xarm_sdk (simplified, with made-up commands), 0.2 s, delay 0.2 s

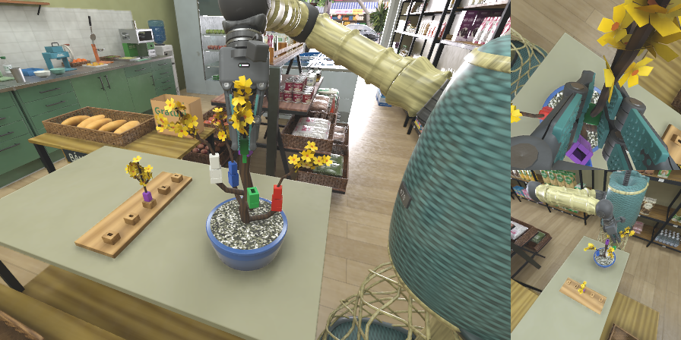R 511 83 1197, -11 43 -90, 97 26 1, 15. Base. Camera 396 451 1375, 21 -82 -53, -97 -25 0
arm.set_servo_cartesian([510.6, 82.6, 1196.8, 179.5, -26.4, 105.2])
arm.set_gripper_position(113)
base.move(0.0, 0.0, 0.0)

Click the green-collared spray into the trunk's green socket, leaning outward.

arm.set_servo_cartesian([491.3, 91.4, 1153.6, 179.6, -26.8, 117.5])
arm.set_gripper_position(71)
base.move(0.1, 0.0, 0.0)
